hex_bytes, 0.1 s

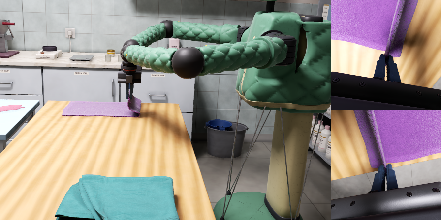R -166 474 2040, 0 100 0, -100 0 -5, 6. L -156 474 1826, 0 100 0, 100 0 5, 6. Base. Camera 1375, 1 28 96, 100 -4 0

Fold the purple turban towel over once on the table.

7FF86284F800800800EF78047AE84E800800800EF1800800800
